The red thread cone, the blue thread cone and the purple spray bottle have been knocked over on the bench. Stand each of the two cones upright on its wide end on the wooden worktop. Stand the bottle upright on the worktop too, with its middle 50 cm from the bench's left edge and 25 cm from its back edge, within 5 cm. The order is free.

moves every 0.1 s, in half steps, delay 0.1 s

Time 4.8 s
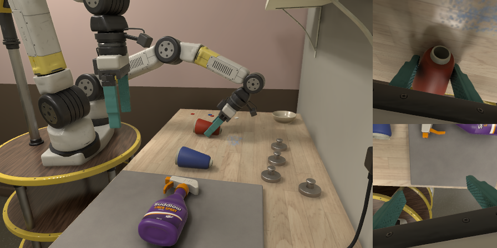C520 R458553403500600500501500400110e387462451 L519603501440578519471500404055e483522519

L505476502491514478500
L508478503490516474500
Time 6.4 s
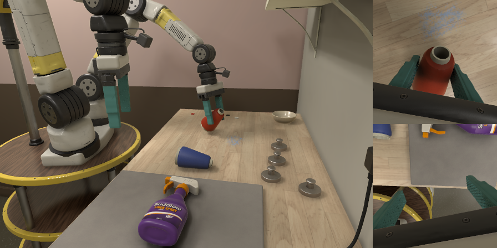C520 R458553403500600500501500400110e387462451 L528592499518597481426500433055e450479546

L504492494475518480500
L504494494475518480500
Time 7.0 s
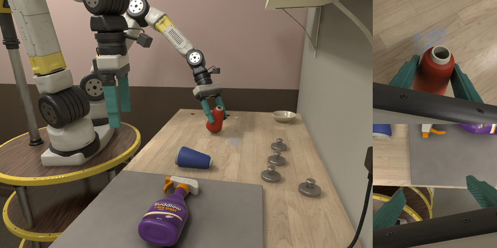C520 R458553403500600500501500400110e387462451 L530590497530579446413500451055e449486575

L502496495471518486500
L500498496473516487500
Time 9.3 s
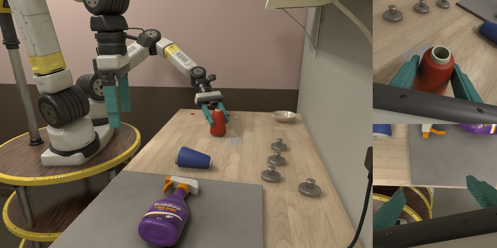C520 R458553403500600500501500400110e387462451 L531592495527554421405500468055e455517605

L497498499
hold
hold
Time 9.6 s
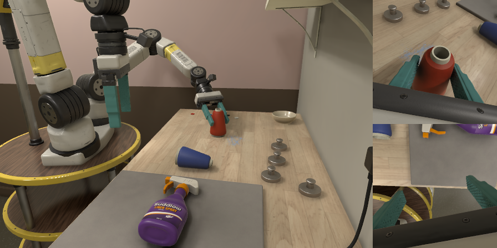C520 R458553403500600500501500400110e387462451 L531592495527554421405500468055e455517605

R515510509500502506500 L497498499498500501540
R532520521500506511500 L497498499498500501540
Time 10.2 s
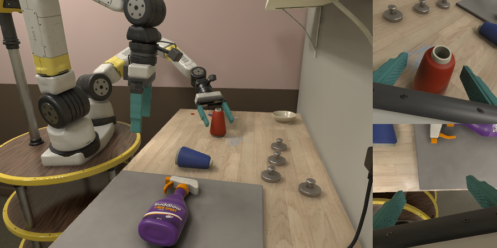C520 R473561412483599501493500400110e407464442 L531592495527554420405500468103e455517605

R572540544503510525500 L497498499
R572542544503510525500 L496498501
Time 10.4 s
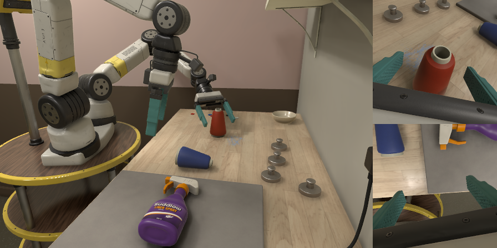C520 R481565417473596503489500401110e420468437 L531592495527554420405500468110e455517605

R570542545503510523500 L493488514503500501500
R568542546503512523500 L488478529
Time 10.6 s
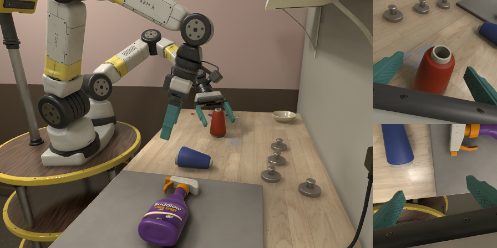C520 R487569421466594505487500401110e427470436 L530592496527554421405500468110e455517605

R565542543505512524500 L483466544505500502500
R561544540505510524500 L479456556508500503500
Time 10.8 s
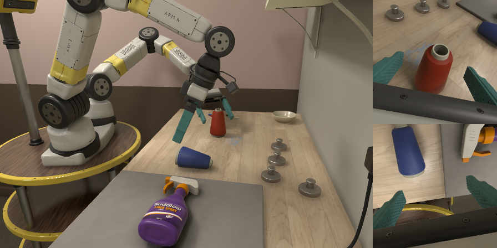C520 R495574426458590507482500402110e440477434 L529589500527556421405499467110e452514606

R550542532505510522500 L476448564513500506500
R536538526506510519500 L475444566516502507500
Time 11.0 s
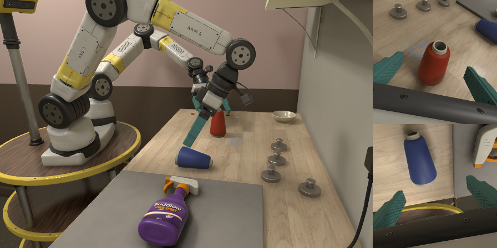C520 R503580431448585512477500403110e457489434 L526582508526561425406499467110e442504606

R525532518504508516500 L478446558517502506500
R519526514504506511500 L480454551515500505500
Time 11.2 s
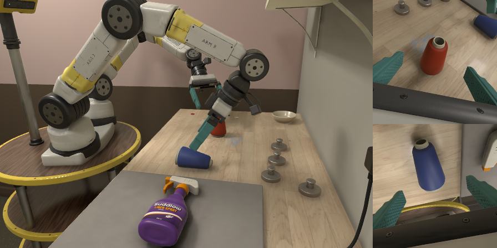C520 R506584433443581515474500403110e464495433 L524576515524566429405499468110e436497603

R509516507503502507500 L484462545515500505500
R501504502501500502500 L487470538513500506500
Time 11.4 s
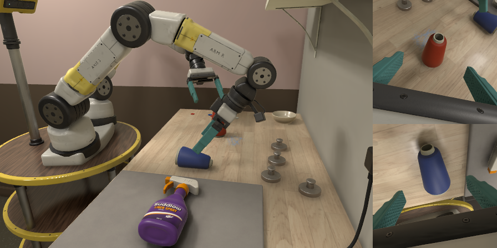C520 R508586434441579517473500404110e466498433 L522573519523569432406499467110e433494602

L490482519
L494492507
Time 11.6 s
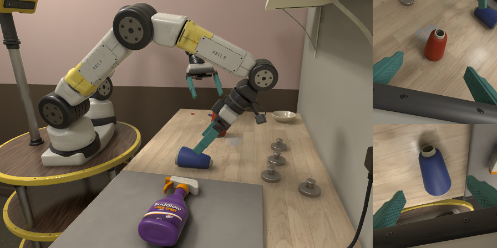C520 R508586434441579517473500404110e467499433 L521570523522573435406499467110e430489599

L498498501
hold
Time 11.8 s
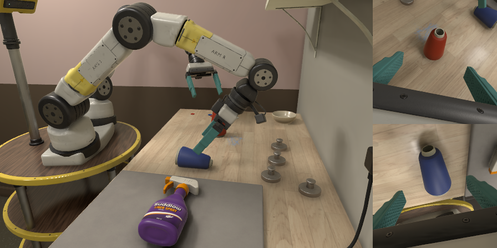C520 R508586434441579517473500404110e467499433 L521569523522573435406499467110e429489599

hold
L498498501502500499500
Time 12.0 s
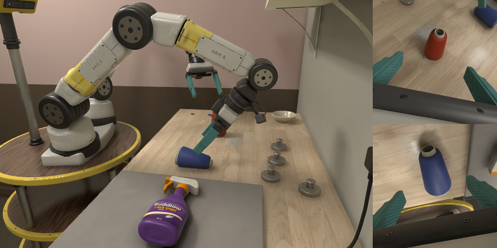C520 R508586434441579517473500404110e467499433 L521570523522573435406499467110e429489599

hold
R496498500
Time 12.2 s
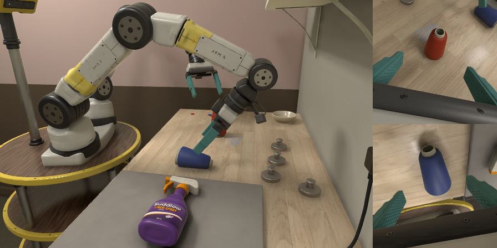C520 R508586434441579517473500404110e467499433 L521569523522573435405499467110e429489598

hold
hold
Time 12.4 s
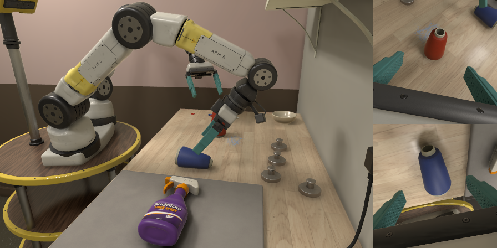C520 R508586434441579517473500404110e467498433 L521570523522573435405499467110e429489598

hold
R490518502501500504500
R484536504502500510500
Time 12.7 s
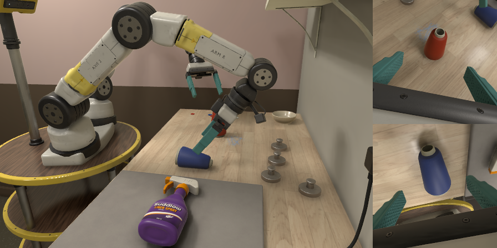C520 R508586434441579517473500404110e467499433 L521570523522573435406499467110e429489598

R483546505503500512500 L497500499
R483550505504500509500
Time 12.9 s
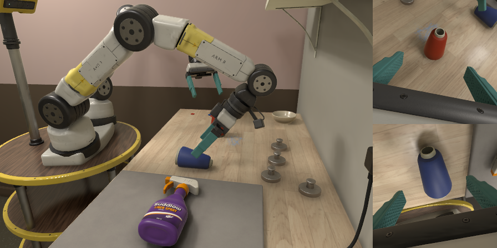C520 R506591435437576517473500404110e470503433 L521570523522573435406499467110e429489598

R484544502502500506500
R486534503501500504460
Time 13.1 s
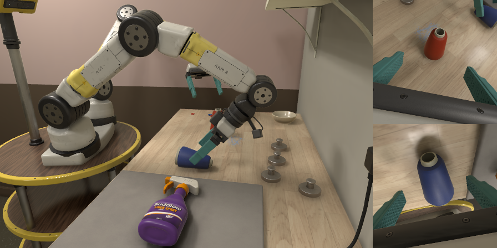C520 R504597435434573518473500404110e471505432 L521570523522573435406499467110e429489598

R490526502501500502460
R492518501501502502460
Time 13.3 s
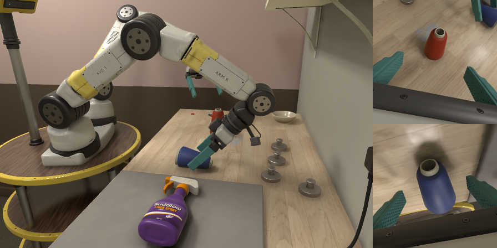C520 R503600435433572519473500404110e472507432 L521570523522573435406499467110e429489598

R496508500
R498502501500500500460
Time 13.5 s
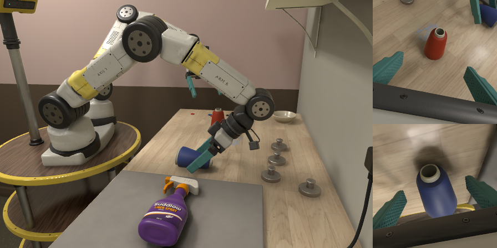C520 R502602435433572519472500404085e473507431 L521570523522573435406499467110e429489598

R498500501500500500460
R498500501500500500460
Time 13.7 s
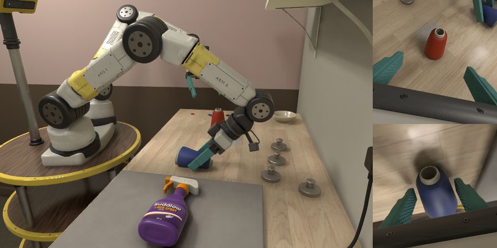C520 R502602436433572519472500404070e473508432 L521570523522573435406499467110e429489598

R497498499499500498460
R497498499499500498460
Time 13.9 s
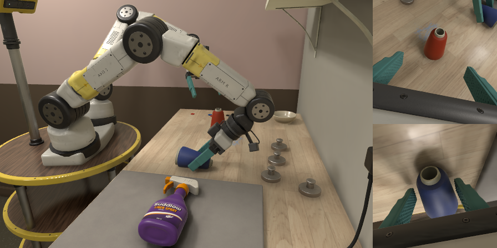C520 R502602436433572519472500404065e473508432 L521570523522573435406499467110e429489598

R498498501500500500490
R498498501500500500490
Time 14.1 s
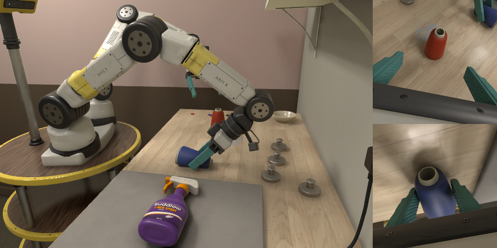C520 R502602435433572519472500404057e473507432 L521570523522573435406499467110e429489598

R498498501500500500490
hold
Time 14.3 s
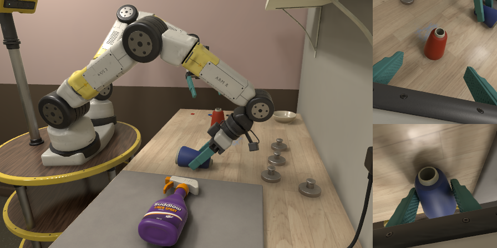C520 R502602436433572519472500404057e473507432 L521570523522573435406499467110e429489598

hold
R499492498500494496500
R499486498498490490500
R500482500496486484500
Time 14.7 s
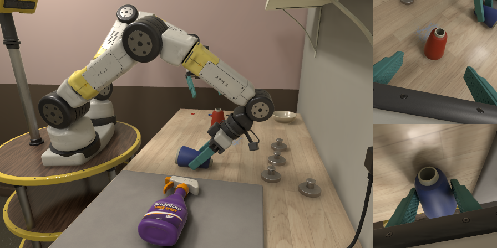C520 R503601435435574517475500403057e471505432 L521570523522573435406499467110e429489598

R501482502496482480500
R501480504497478477500
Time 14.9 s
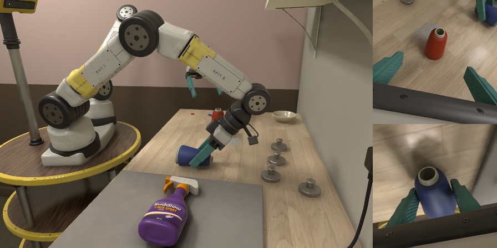C520 R503600435439578512481500402057e468500434 L521570523522573435405499467110e429489598

R503480503497476475500
R503484503496476474500
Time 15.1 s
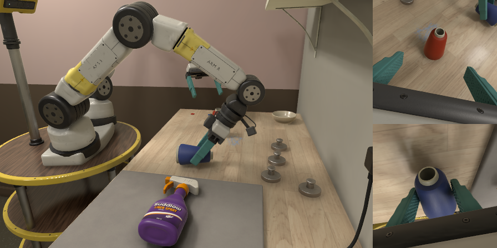C520 R503598436445584506490501401057e463494436 L521570523522573435405499467110e429489598

R502486506500476472500
R503486507502476473500
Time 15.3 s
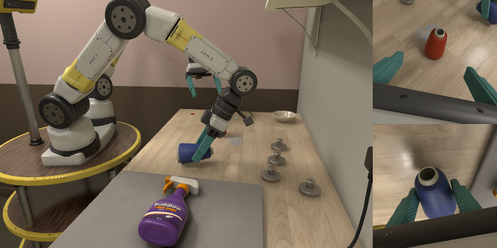C520 R504597436452588501497500400057e461491436 L521570523522573435405499467110e429489598

R503488507503478475500
R504488509503478475500
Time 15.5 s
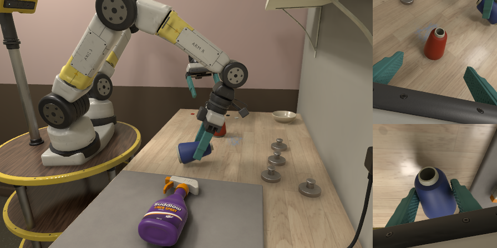C520 R504595437461592498506500400057e455486437 L521570523522573435405499467110e429489598

R504490511504476473500
R504490511505476474500
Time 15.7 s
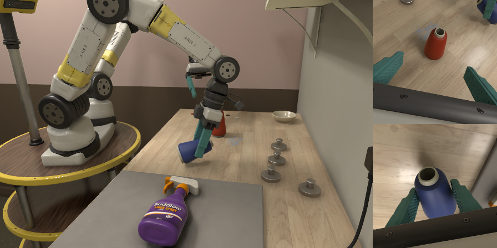C520 R505594438471596496515500401057e450482438 L521570523522573435405499467110e429489598

R504490511507476475500
R503492512509476475500
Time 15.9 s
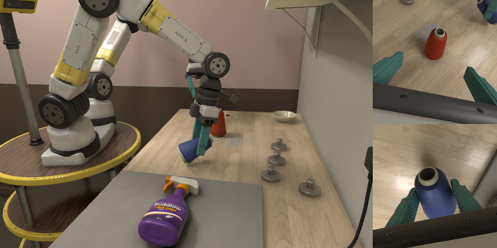C520 R506593439481598495525500403057e444478438 L521570523522573435405499467110e429489598

R501492513509476475500
R503490514509476475500
